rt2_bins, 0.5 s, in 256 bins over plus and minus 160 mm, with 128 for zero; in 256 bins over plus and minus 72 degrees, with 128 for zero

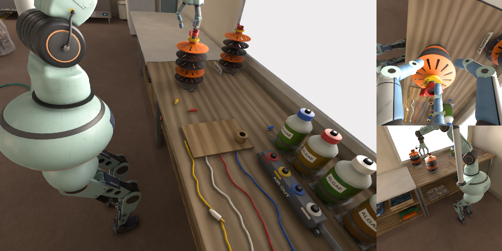R 535 201 1084, 1 -1 -100, 89 -46 1, 69, tips 0 -43 147, 37 22 146, -37 17 146. Base. Camera 6 -614 1324, 44 60 -67, 85 -51 10

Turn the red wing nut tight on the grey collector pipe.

0 106 90 127 128 128 165 129 128 128 128 128 128 128 128 130 128 128 128 128
